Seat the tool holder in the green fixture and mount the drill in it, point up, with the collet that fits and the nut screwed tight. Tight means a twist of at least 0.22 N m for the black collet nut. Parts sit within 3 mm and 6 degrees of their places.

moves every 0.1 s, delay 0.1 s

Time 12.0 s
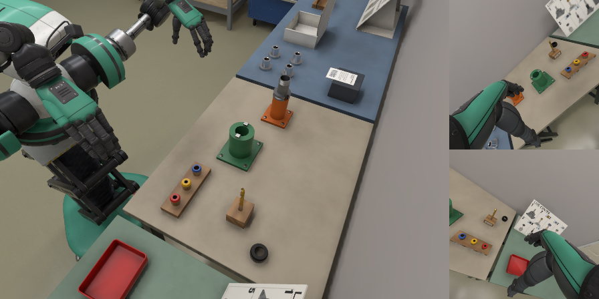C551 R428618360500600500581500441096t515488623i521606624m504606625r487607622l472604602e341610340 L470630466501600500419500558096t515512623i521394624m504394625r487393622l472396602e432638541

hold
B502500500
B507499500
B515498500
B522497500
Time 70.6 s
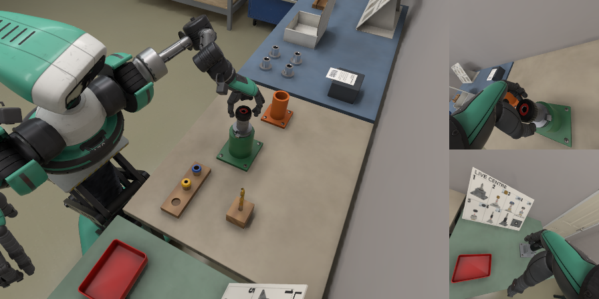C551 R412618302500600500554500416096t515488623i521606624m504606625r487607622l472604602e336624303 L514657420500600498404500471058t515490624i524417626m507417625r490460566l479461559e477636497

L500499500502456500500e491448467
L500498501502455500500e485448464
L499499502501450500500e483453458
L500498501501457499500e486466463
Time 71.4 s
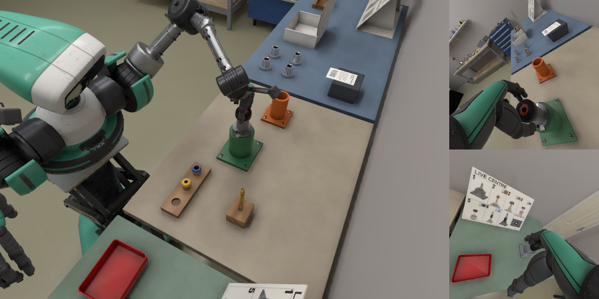C551 R412618302500600500554500416096t515488623i521606624m504606625r487607622l472604602e336624303 L514657420501600500473501404058t515490624i524417626m507417625r490460566l479461559e471607472

Lt500495500i499505500m500505500
hold
Lt500495500m500505500
Lt500496500i500505500m500505500
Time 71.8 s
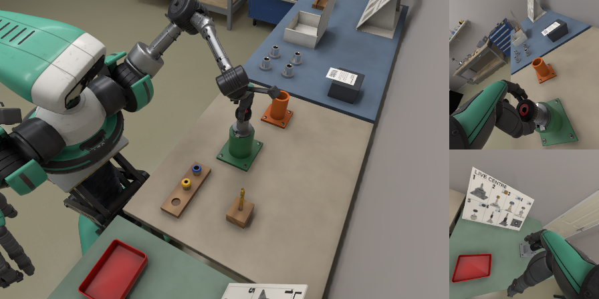C551 R412618301500600500554500416096t515488623i521606624m504606625r487607622l472604602e336624303 L514657420501600500472501404050t515486624i523421626m507422625r490460566l479461559e471607472

Lt500501500i500505500m500505500
Li500506500m500505500
Li500506500m499500500
Lt500491499i500504499m500503499
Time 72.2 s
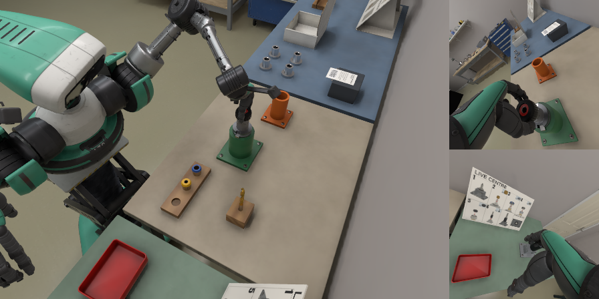C551 R412618302500600500554500416096t515488623i521606624m504606625r487607622l472604602e336624303 L514657421501600500472501404046t515487625i523426626m507425626r490460566l479461559e471607472

Lt501482498i500506499m500507498r500500497l500499498
Lt502476496i499510498m500511497l501500497
L499500500500510501500i499510498r500500497l501500497e502505509
L500500500500532501500t502477495i498513497m499513496r500500497l501499497e508521527
L500500500499548501500t501478495r500500497l500500498e514538541
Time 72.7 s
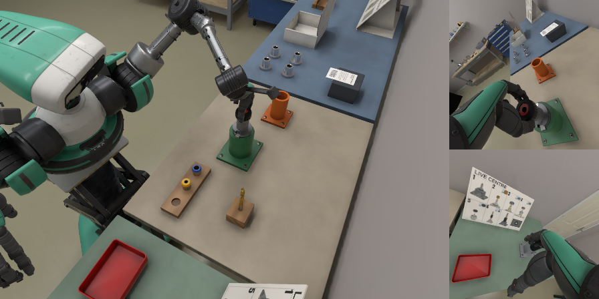C551 R412618301500600500554500416096t515488623i521606624m504606625r487607622l472604602e336624303 L513657420500600500467500406042t516483624i524426626m506426625r490460563l479461557e471608473

L500500500499553500500t500478495r500500497l500500498e513547544
L500500500499554500500r500499497l500500498e507549543
L499500500499554500500e500549540
L499500500499554500500
